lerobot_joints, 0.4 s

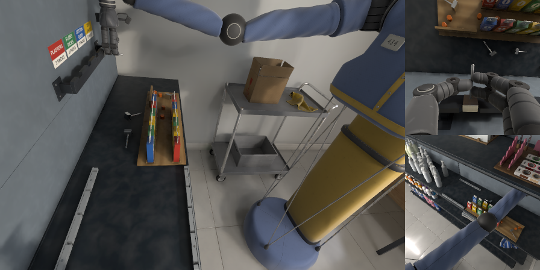R joints 70 14 11 34 -11 -105 -91, 1094 -515 270, 1 5 -100, 10 99 5, 0, tips 0 -12 159, 15 8 160, -15 8 160. Torso joints 939. Base. Camera 974 444 583, -29 -73 -63, -96 25 14
{"j1.pos": 70.3, "j2.pos": 14.4, "j3.pos": 11.2, "j4.pos": 33.9, "j5.pos": -11.0, "j6.pos": -105.0, "j7.pos": -90.6, "grip.pos": 0, "thumb_x.pos": 0.0, "thumb_y.pos": -11.7, "thumb_z.pos": 158.6, "index_x.pos": 15.2, "index_y.pos": 8.2, "index_z.pos": 159.9, "middle_x.pos": -15.2, "middle_y.pos": 8.1, "middle_z.pos": 159.9, "t1.pos": 939.0, "forward.pos": 0.0, "left.pos": 0.0, "turn_left.pos": 0.0}

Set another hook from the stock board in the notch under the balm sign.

{"j1.pos": 70.3, "j2.pos": 14.4, "j3.pos": 11.2, "j4.pos": 33.7, "j5.pos": -11.0, "j6.pos": -104.7, "j7.pos": -90.6, "grip.pos": 0, "thumb_x.pos": 0.0, "thumb_y.pos": -9.7, "thumb_z.pos": 156.8, "index_x.pos": 15.2, "index_y.pos": 6.6, "index_z.pos": 159.2, "middle_x.pos": -15.2, "middle_y.pos": 6.6, "middle_z.pos": 159.3, "t1.pos": 939.0, "forward.pos": 0.0, "left.pos": -0.1, "turn_left.pos": 0.0}
